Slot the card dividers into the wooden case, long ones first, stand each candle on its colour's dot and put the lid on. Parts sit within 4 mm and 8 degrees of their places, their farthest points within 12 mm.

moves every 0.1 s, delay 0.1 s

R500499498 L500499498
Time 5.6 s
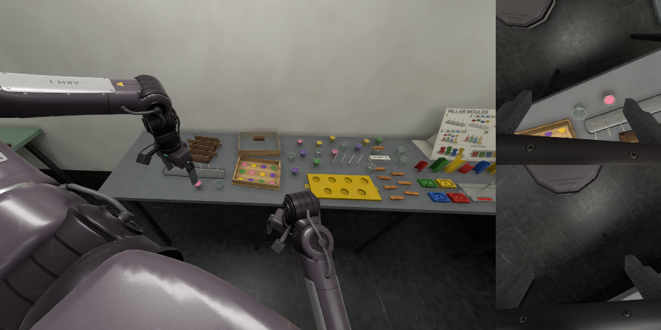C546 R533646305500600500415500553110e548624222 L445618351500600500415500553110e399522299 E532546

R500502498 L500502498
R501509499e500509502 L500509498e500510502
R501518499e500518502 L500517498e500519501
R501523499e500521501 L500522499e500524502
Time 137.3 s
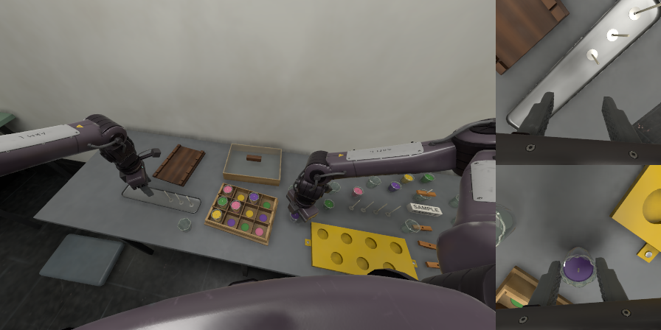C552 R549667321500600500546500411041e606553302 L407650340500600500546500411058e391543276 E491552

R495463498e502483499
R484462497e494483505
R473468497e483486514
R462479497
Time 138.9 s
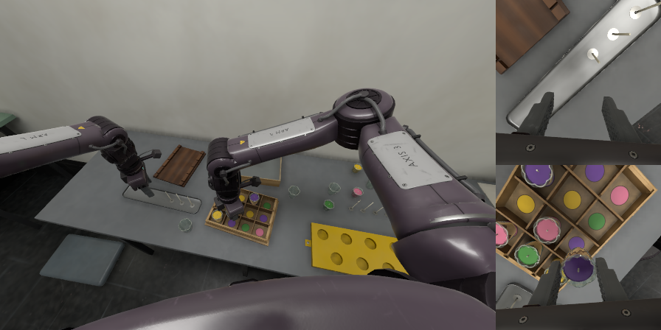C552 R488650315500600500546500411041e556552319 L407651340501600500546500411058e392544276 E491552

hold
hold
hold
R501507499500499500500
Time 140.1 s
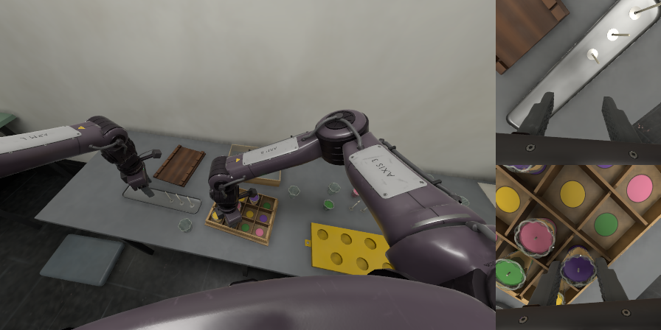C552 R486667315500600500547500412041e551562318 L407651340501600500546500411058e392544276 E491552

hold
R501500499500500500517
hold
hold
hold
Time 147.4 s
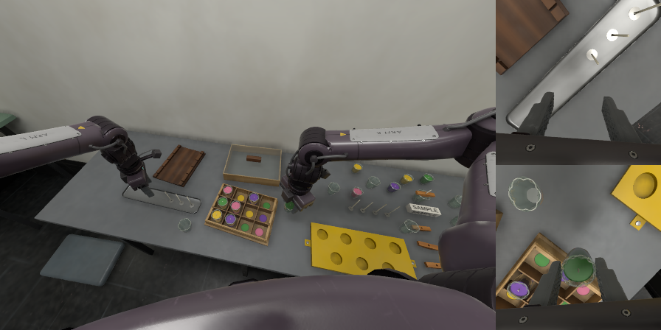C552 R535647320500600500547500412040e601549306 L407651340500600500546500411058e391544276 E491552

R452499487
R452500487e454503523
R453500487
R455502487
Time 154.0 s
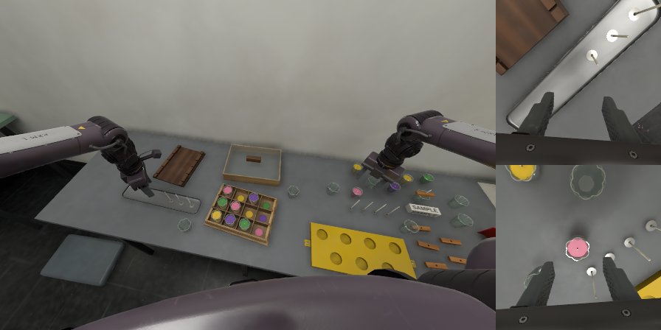C552 R620651348499600500567500426058e623549281 L406651340500600500546500411058e391544276 E491552

hold
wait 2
R498499499
R497499498
hold
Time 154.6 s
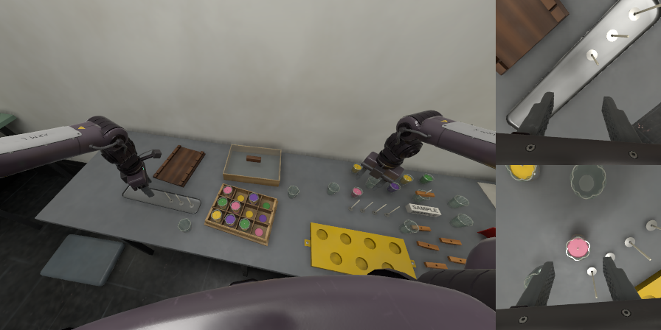C552 R620651348500600500567500426058e623549281 L406651340500600500546500411058e391544276 E491552

hold
hold
R499500499500502500500
R499502499500506500500
R499504499500511499500
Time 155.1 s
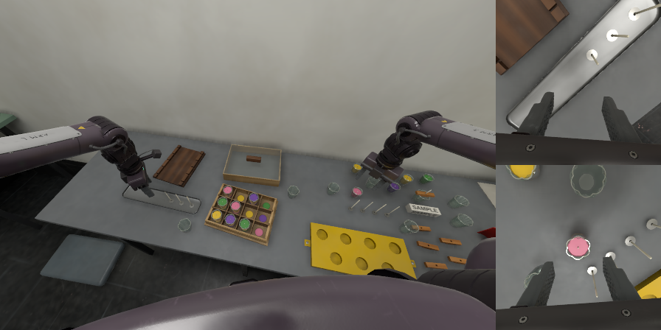C552 R620651348500600500566500425058e623549281 L406651340500600500546500411058e391544276 E491552

R500507499500514499500
R499513499500513500500
R499520499500511500500
R500521499500506500500
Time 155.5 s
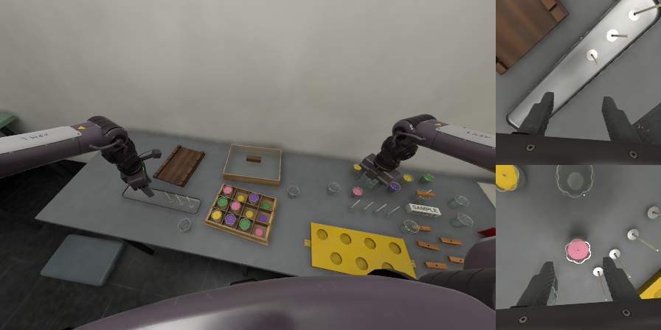C552 R620655348500600500551500414058e623551282 L406651340500600500546500411058e391544276 E491552

R499517499
R499508498
R499501498501500500500
hold
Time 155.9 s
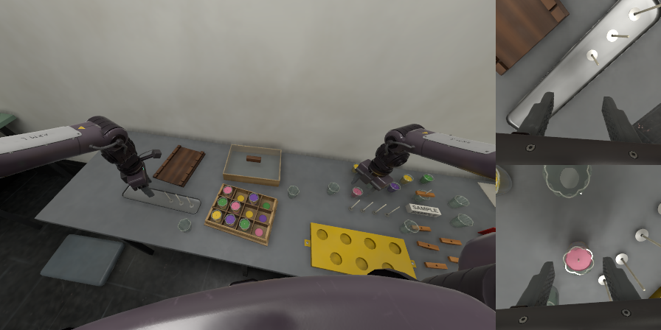C552 R620663348500600500547500412058e621553284 L406651340500600500546500411058e391544276 E491552

hold
R499505499
R499511500e493502511
R499512500
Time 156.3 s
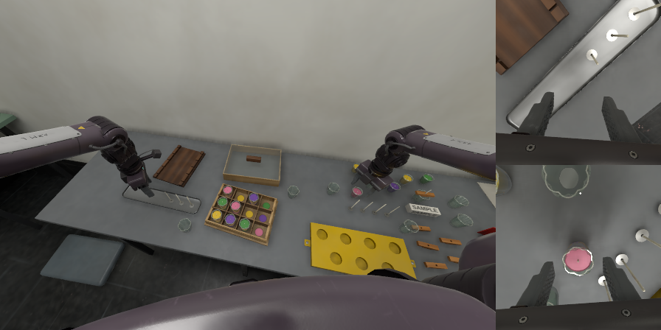C552 R620664348500600500546500411058e621554285 L406651340500600500546500411058e391544276 E491552

R500510499
R499507497
hold
R500498499
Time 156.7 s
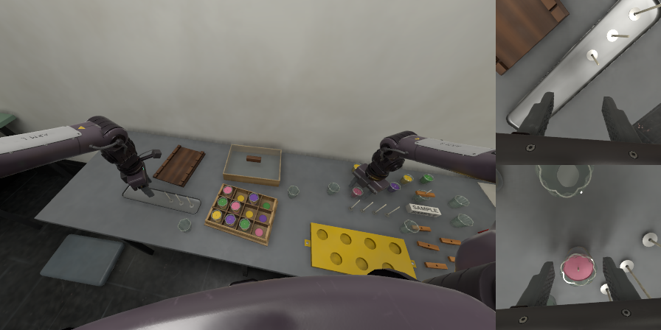C552 R620669348500600500547500411058e619555287 L406651340500600500546500411058e391544276 E491552

R500498499
hold
hold
R499499499500500500477
hold
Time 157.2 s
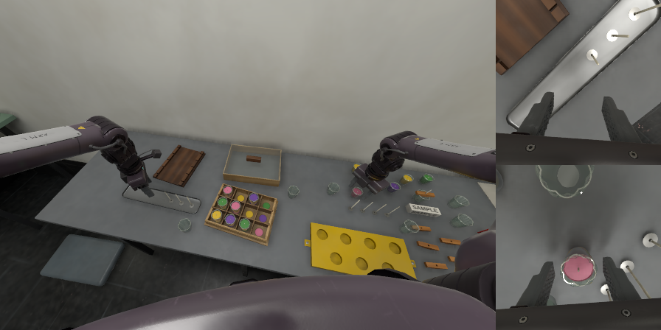C552 R620669348500600500547500411058e619555287 L406651340500600500546500411058e391544276 E491552

hold
hold
hold
hold
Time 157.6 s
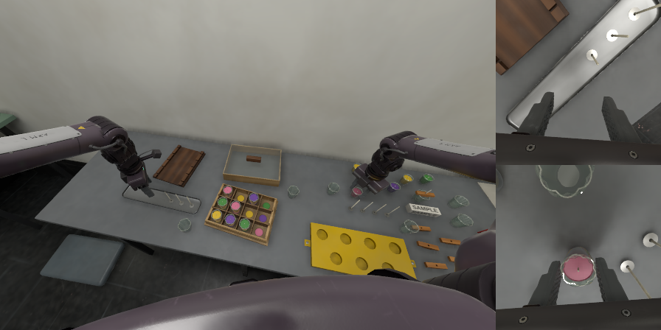C552 R620669348500600500547500411041e619555287 L406651340500600500546500411058e391544276 E491552

R500495498
R500488498
R498477499
R497464498
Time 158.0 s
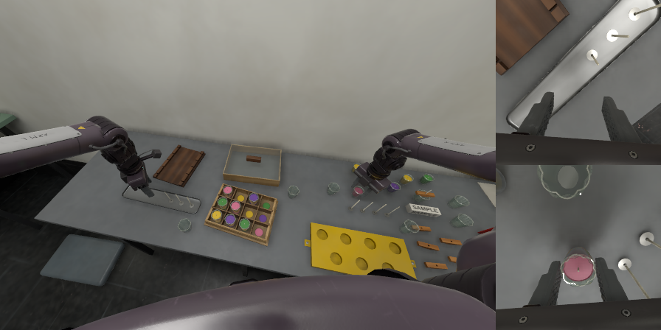C552 R620666348500600500546500411041e620554286 L406651340500600500546500411058e391544276 E491552

R493456496
R484454493
R473461489
R463473485
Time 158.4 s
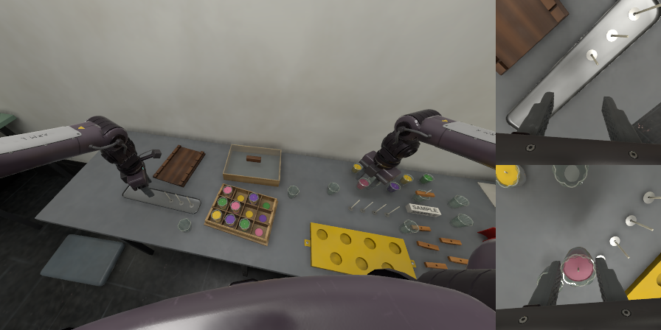C552 R615647347500600501546501411041e624549279 L406651340500600500546500411058e390544276 E491552

R457485483
R454493482
R452498481e496497507
R452500481e493495512
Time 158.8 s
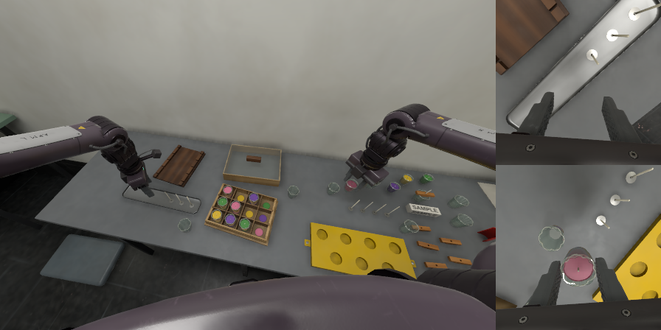C552 R596642339500600500546500411041e626548276 L406651340500600500546500411058e391544276 E491552

R452499481
R452499481
R452499480
R452499481
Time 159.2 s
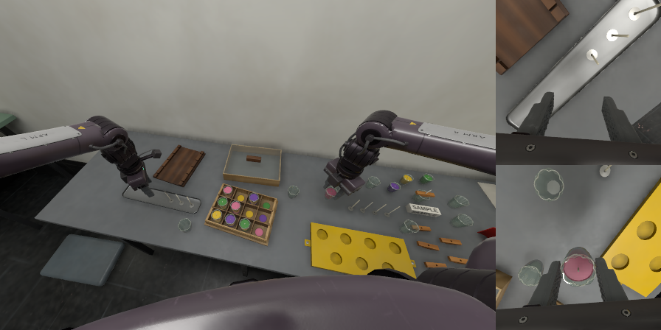C552 R575642331500600500546500411041e624547281 L406651340500600500546500411058e391544276 E491552

R453500481
R453499481e479495529
R453499481
R453499481
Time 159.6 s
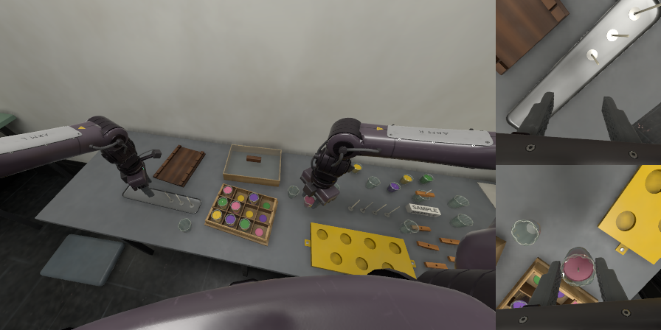C552 R551642322500600500547500411041e614546295 L406651340500600500546500411058e391544276 E491552

R453500481
R453499481
R453500481e459501530
R453503481e456503528
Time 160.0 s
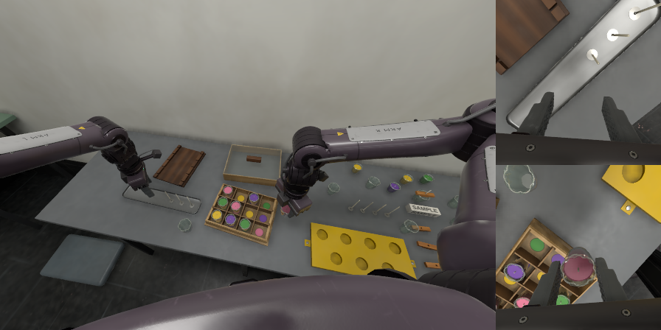C552 R533642314500600500547500411041e603547305 L407651340500600500546500411058e391544276 E491552

R458509483e458507523
R465517485
R476520489
R489518495
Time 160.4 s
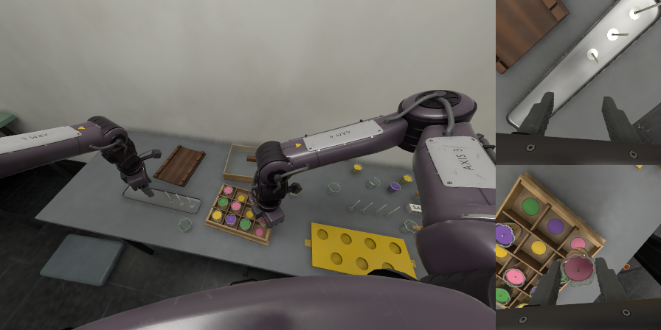C552 R514649307501600500546500411041e581551316 L407651340501600500546500411058e392544276 E491552

R498512499
R502505499
hold
hold
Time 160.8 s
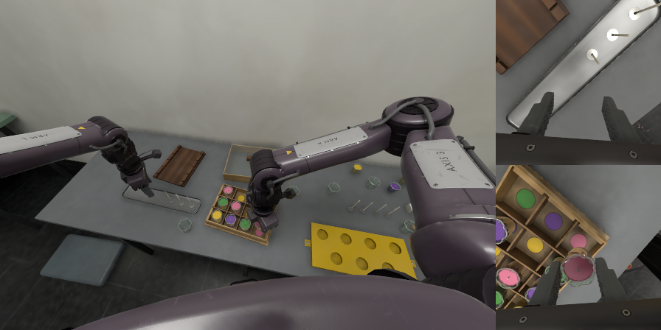C552 R513652307500600500547500411041e580554316 L407651340500600500546500411058e391544276 E491552

hold
hold
hold
R503499500
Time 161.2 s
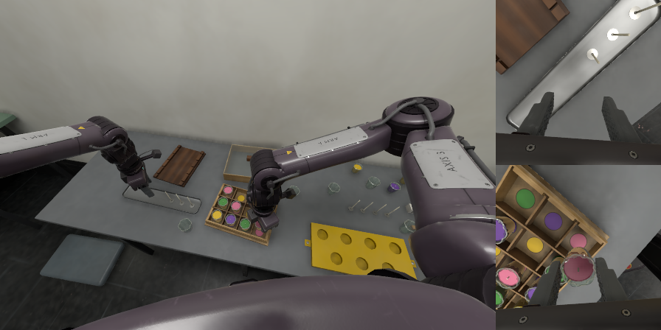C552 R513652307500600500547500411041e580553316 L407651340501600500546500411058e391544276 E491552

hold
hold
hold
R500507498
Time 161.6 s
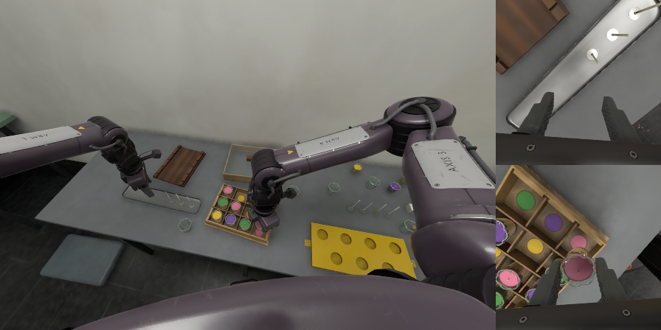C552 R514652307500600500546500411041e580553316 L407651340501600500546500411058e391544276 E491552

R500517498500501500500
R501527498
R501532499
R501525499
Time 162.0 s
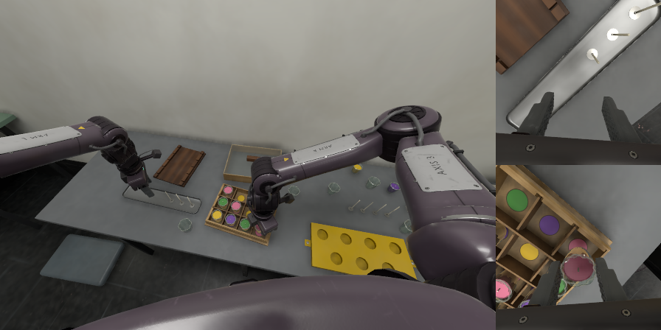C552 R514663307500600500546500411041e579560316 L407651340501600500546500411058e391544276 E491552

R501514499e496504501
R501506499e498500501
hold
hold
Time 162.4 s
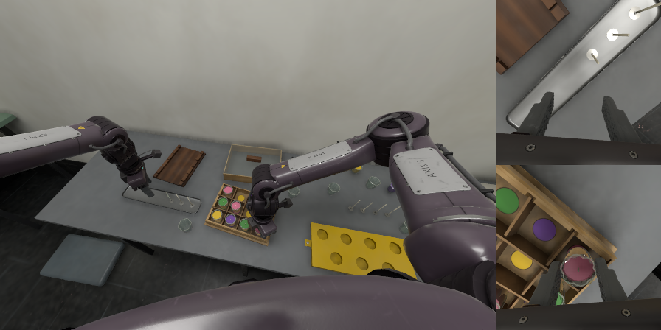C552 R514667307500600500546500411041e577561316 L407651340501600500546500411058e391544276 E491552

hold
R501500499500500500518
hold
hold
hold
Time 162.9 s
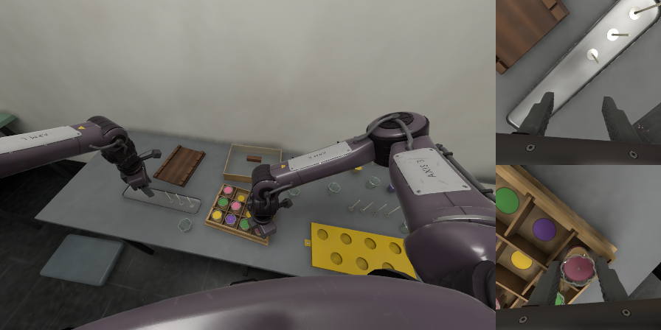C552 R514667307500600500546500411050e578561316 L407651340501600500546500411058e391544276 E491552

hold
hold
R501495499
R500488499
R502479500
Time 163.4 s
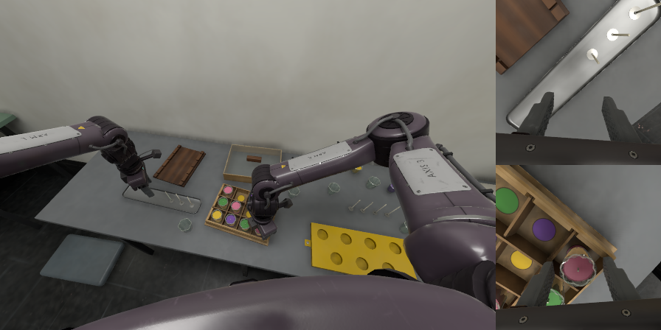C552 R514666307500600500546500411059e578560316 L407651340501600500546500411058e391544276 E491552

R506469500500501500500
R515468501500505500500
R527475503500511500500
R533484504500515500500
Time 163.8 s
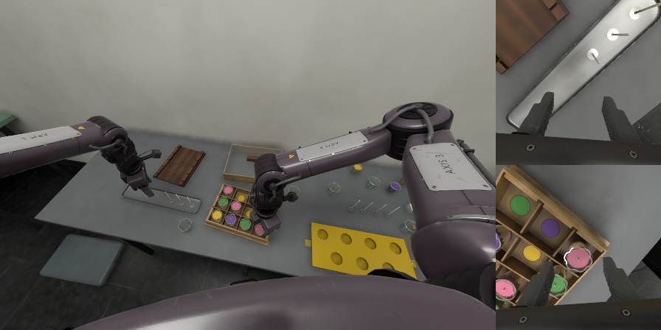C552 R517655307500600500543500410059e583555315 L407651340501600500546500411058e392544276 E491552

R532492504500517500500e531494485
R528497504500517500500e527496486
R524499503500517500500e523497487
R521500502500518500500
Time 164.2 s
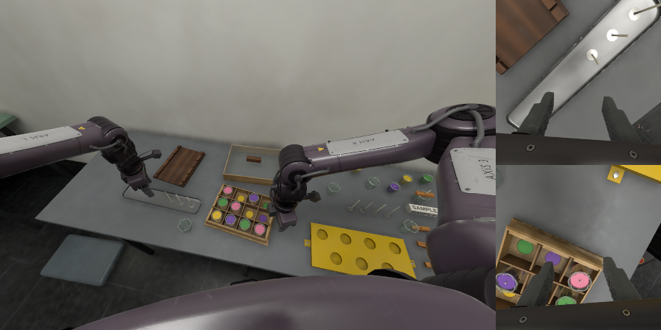C552 R531650310500600500516500401059e600551307 L406651340500600500546500411058e391544276 E491552

R519500502500518500500
R519500502500517500500
R519500502500517500500
R519500502500517500500
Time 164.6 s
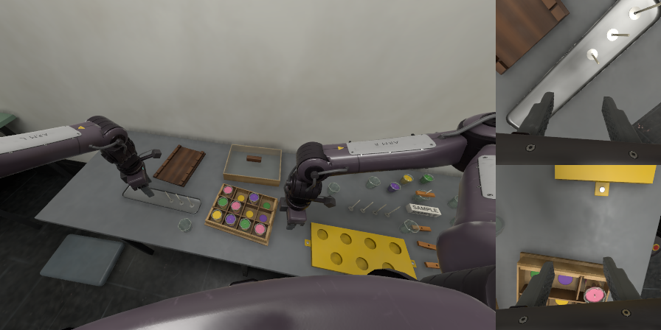C552 R539650311500600500492500400059e606552302 L407651340501600500546500411058e391544276 E491552

R519500502500517500500
R519499502500518500500
R519499502500518500500
R518500502500517500500
